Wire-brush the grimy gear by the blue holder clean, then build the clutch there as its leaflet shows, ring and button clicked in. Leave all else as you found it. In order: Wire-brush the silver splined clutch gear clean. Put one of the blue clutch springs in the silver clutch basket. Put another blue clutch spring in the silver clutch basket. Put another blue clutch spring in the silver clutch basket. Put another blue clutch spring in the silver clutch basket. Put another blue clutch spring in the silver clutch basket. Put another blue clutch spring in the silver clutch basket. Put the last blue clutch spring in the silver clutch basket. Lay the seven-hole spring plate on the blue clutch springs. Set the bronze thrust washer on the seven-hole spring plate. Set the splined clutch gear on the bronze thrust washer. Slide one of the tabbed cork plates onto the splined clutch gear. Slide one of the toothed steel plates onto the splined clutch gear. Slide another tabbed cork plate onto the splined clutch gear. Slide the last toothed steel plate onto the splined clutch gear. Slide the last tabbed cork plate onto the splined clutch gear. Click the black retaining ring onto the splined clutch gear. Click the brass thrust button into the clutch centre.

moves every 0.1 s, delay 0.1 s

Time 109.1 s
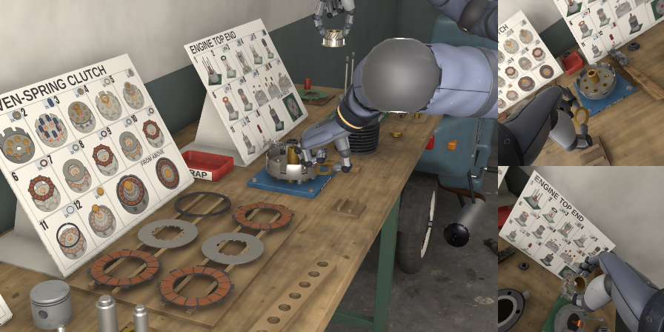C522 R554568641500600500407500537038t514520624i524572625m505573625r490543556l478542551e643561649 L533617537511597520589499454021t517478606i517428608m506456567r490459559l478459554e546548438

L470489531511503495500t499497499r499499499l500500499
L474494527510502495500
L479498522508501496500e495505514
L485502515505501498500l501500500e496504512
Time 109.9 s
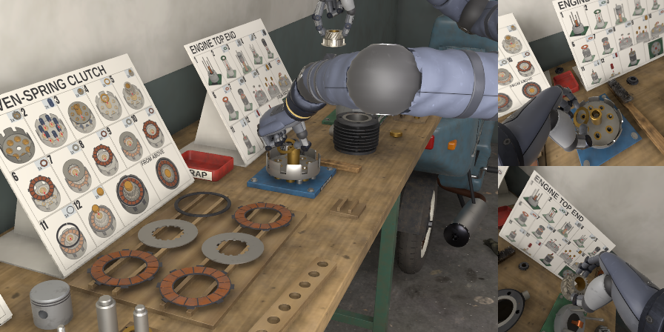C522 R554568641500600500407500537038t514520624i524572625m506573625r490543556l478542551e644560649 L520614552521591535587499450021t517478606i517429608m506456566r490458560l479459554e543551445

Rt503528493
hold
L501500501498500502500
L502500503494500504500
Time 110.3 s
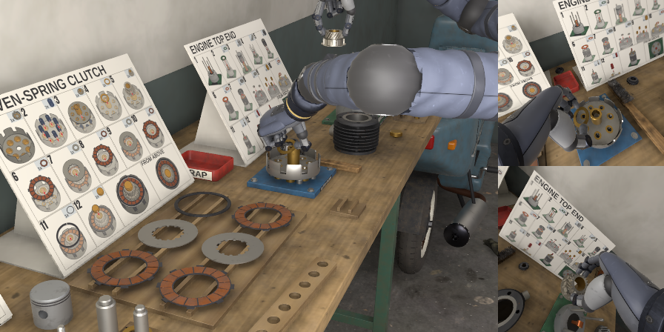C522 R553568641500600500407500537039t514519624i524572625m506573625r490543556l478542551e643560649 L520614552519592534587500450021t517478606i517428608m506456566r490458560l479459554e543551446

L504500505491500506500
L504500505489500507500
L504501506491500505500
L505504507
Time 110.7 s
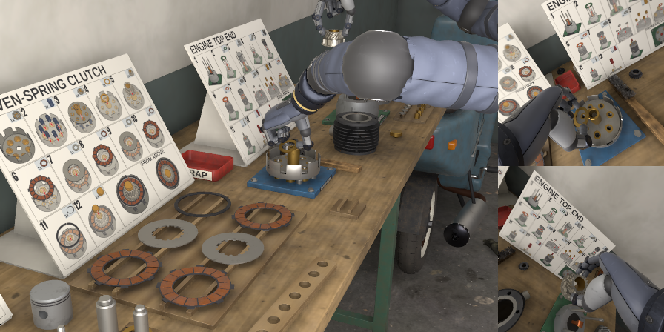C522 R554568641500600500407500537039t514519624i524572625m506573625r490543556l478542551e643560649 L521614554512597521587500450021t517478606i517428608m506456566r490458560l479459554e542547453

L505505508499500501500
L504504507
Rt504528492i498487497m500486495 L504502505
L503501504
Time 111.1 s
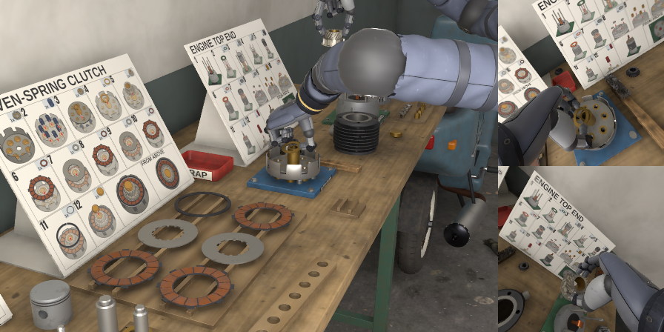C522 R553568641500600500407500537039t514519624i524572625m505573625r490543556l478542551e643560649 L523616557511597520587500450021t517478606i517428608m506456566r490458560l479459554e542548457

L502501503499500501500
L502500503497500502500e500494510
L502500503493500504500e501489516
L502500503489500506500
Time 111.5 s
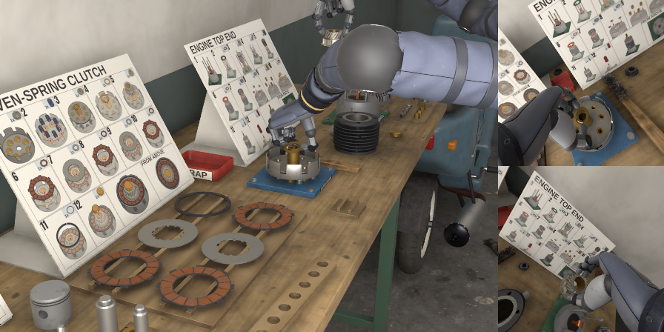C522 R553568640500600500407500537039t515519624i524572625m505573625r490543556l478542551e644560649 L524617559507599514587501450021t517478606i517428608m506456566r490458560l479459554e542546461

L502501503487500507500
L502501502486500508500
L501502501487499507500
L501503501490500506500
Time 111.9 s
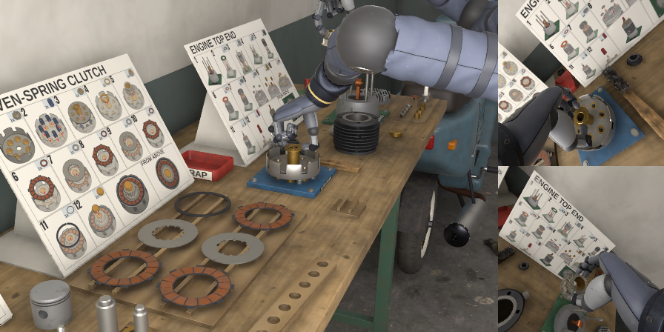C522 R554568641500600500407500537039t515519624i524572625m505573625r490543556l478542551e643560649 L524617559496600494587500451021t517478606i517428608m506456566r490458560l479459554e543542473

L501503500493500504500
hold
hold
hold
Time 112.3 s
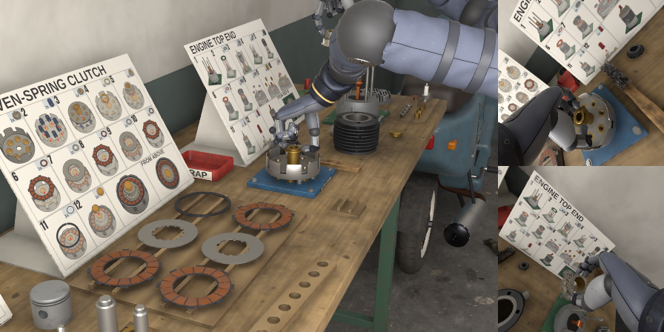C522 R553568641500600500407500537039t515519624i524572625m505573625r490543556l478542551e643560649 L524618559493599488587500451021t517478606i517428608m506456566r490458560l479459554e544541476

hold
Lt500499500i501503499m500500501
Li500501500m500500501
Lt500501500i500499500m500500499
Lt500502500i500498500m500500499
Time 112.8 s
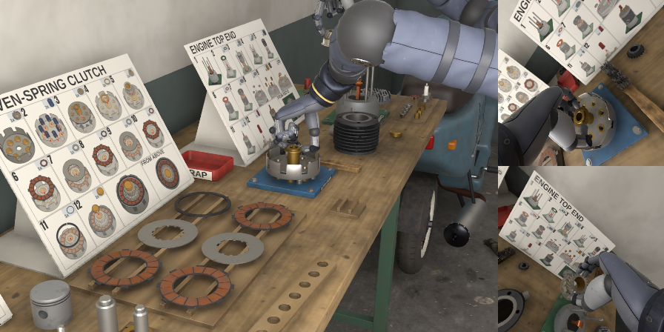C522 R554568641500600500407500537039t515519624i524572625m505573625r490543556l478542551e643560649 L524618559493599488587500451021t517479607i517428608m506456567r490458560l479459554e544541476

Lt499504500i499496500
Lt499505501i499494500m500500503r500500502l500500502
Rt502528492i498486497 Lt499504500m500500505r500502503
Lt500502500m500500506r500501504l500500503
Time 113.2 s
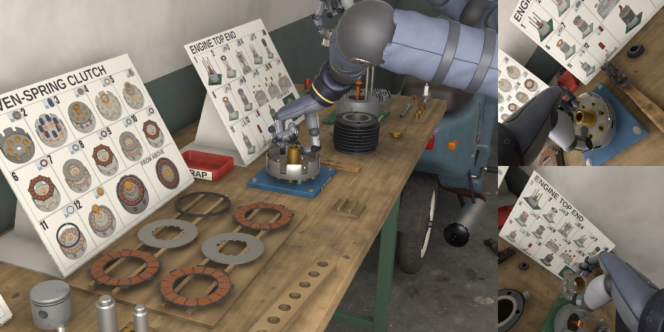C522 R554568641500600500407500537039t515519624i524572625m505573625r490543556l478542551e643560649 L524618559493599488587500451029t516484607i516423608m506456569r490459561l478459555e544541476

L500499500m500500505r500502503
L500494500r500500502
L501488499m500500502r500500502l500500501
L501485499e502490497
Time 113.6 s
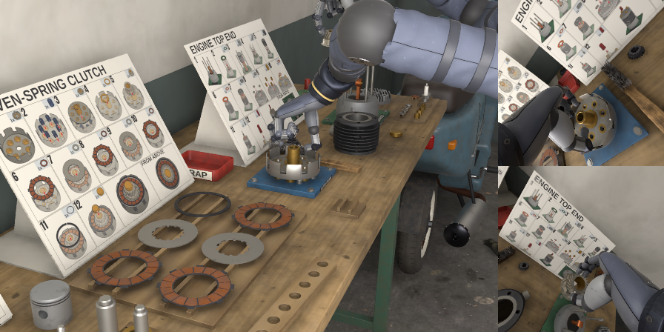C522 R553568641500600500407500537039t515519624i524572625m505573625r490543556l478542551e643560649 L524616559493599488587500451030t516484607i516422608m506456574r490460565l478459557e544540476

L500486500l500501501e503489499
L500492500
L500497500
Ll501501501
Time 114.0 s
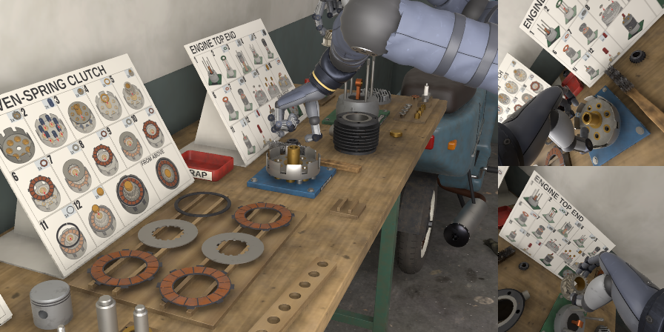C522 R554568641500600500407500537039t515519624i524572625m505573625r490543556l478542551e643561649 L524612559493599488587500451030t516484607i516422608m506456574r490460566l478460559e545537475

hold
R500499498 L500499499
R498502491 L498494491
R494506482500499500500 L496489481501499500500
R490509472500498500500 L493483470502498499500
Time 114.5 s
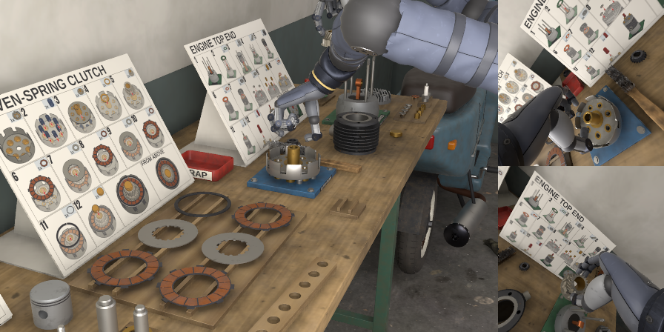C522 R553569638500600500407500537039t515519624i524572625m505573625r490543556l478542551e642561649 L523610556493599488587500451030t516484607i516422608m506456574r490460566l479461559e544536471

R488511464500497500500 L490478462502497499500
R486513458500497500500 L489475457502496499500e506488455
R484514455500496500500 L489474454503495498500e510488452
R484514454500495500500 L489474453503495498500
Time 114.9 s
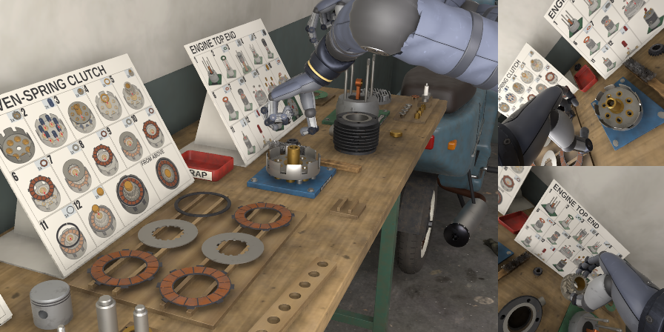C522 R547575622500600500405500532038t515519624i524572625m505573625r490543556l478542551e633564646 L519600539495600492590501456030t516484607i516422608m506456574r490460566l479461559e547531450

R484514454500495500500 L488473453503495498500
R484514454500495500500e473504486 L488473454503494498500
R484514454500495500500e475503486 L488474454503495498500
R485514454500495501500 L489475457503496499500
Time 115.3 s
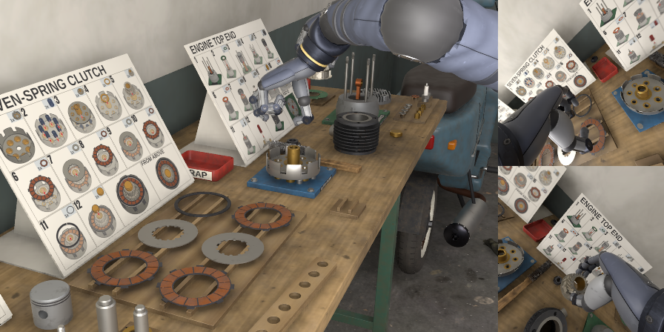C522 R539582601501600500403501525038t515519624i524572625m505573625r490543556l478542551e621566639 L514589519498600497593500463030t516484607i516422608m506456574r490460566l479461559e554532429

R485515454500495501500 L491477461502496499500e518502468
R484516455500495500500 L493481469501497499500e515500476
R484516456500495500500 L494486477
R484517456500495500500 L497493488
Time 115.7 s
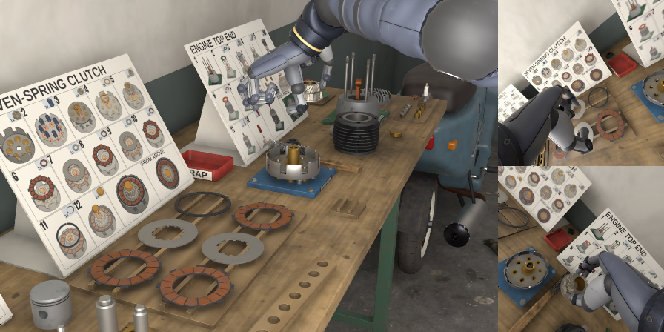C522 R532589581500600500402500517038t515519624i524572625m505573625r490543556l478542551e608569630 L510579503500600500595500468030t516484607i516422608m506456574r490460566l479461559e561533417

R485518457500495500500t501528492m501486496 L499498496
R487520461499495501500
R489521468499496501500
R493520480500498500500
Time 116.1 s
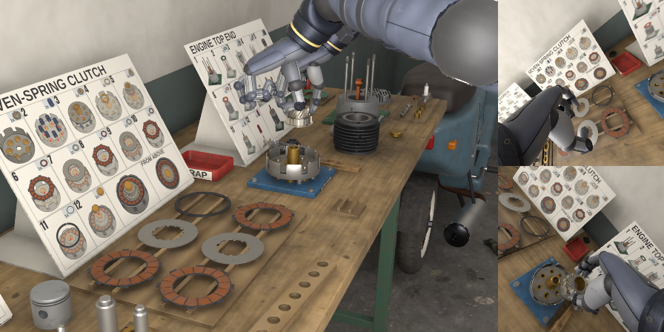C522 R525598563500600500400500510039t514520624i524572625m507574625r490543556l478542551e599573619 L509579501500600500595500468030t516484607i516422608m506456574r490460566l479461559e561533417

R497518490500499500500
R500511497
L501499501
R501499500
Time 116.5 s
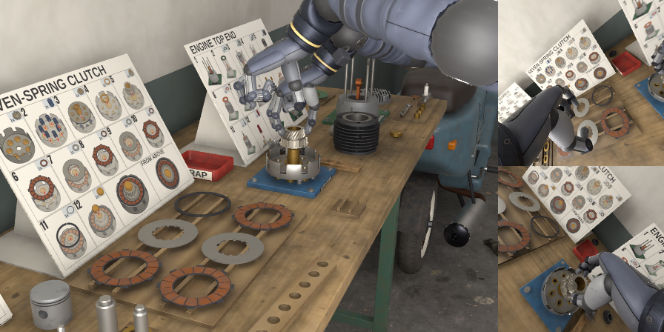C522 R524605559500600500400500508039t513520624i524572626m507574625r490543556l478542551e599576617 L509579501500600500595500468030t516484607i516422608m506456574r490460566l479461559e561533417

Rt504528492m499485495
R500500500
R500505500499500501500e502499503
R500512500e503506502
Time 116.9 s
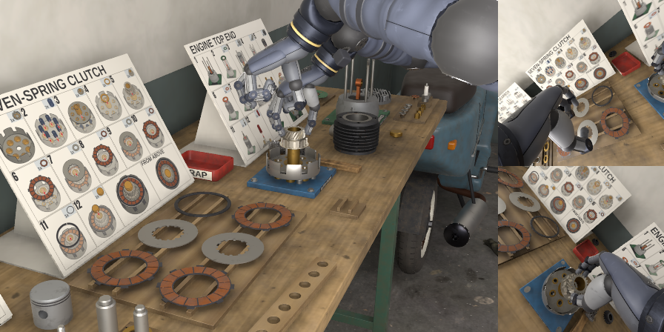C522 R524606559500600500400500508039t514520624i524572626m506574625r490543556l478542551e599576618 L509578501500600500595500468030t516484607i516422608m506456574r490460566l479461559e561533417

R500516500499500500500e503509501
R500517500
R500514501
R500511500
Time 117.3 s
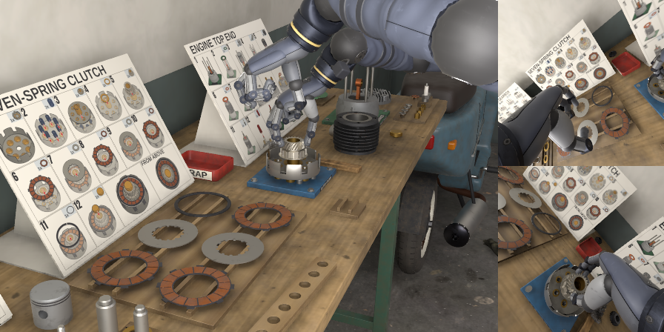C522 R524613559500600498400500508039t514520624i524572626m506574625r490543556l478542551e600580618 L509578501500600500595500468030t516484607i516422608m506456574r490460566l479461559e561533417

R501506500
hold
hold
R500500500t502516497i499492499m500492498
